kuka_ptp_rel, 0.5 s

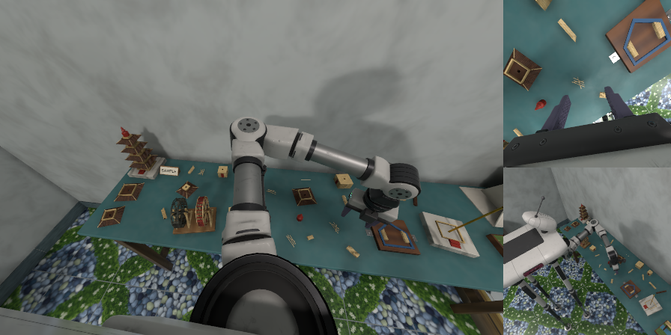R joints -16 96 92 124 91 84 97, 540 -299 117, 9 -5 -100, -42 -91 1, 64. Torso joints 628. Base. Camera 248 10 638, 67 9 -74, 13 -99 0

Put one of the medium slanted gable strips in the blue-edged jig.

PTP_REL {A1 -24.61, A2 2.31, A3 -4.67, A4 13.22, A5 -5.90, A6 1.57, A7 -19.29}
